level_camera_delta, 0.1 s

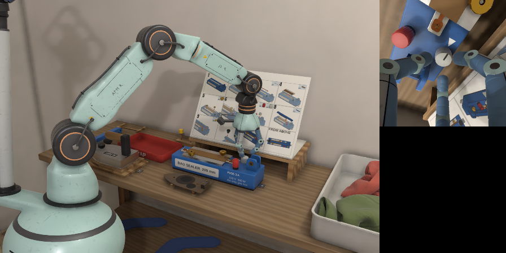R 196 558 1233, 0 100 0, 53 0 85, 34, tips 0 -25 146, 21 12 146, -22 13 146. Base. Camera 665, 0 35 94, 100 1 0

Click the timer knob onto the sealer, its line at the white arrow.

R501501501500500500499t500502500i498499500m502499500
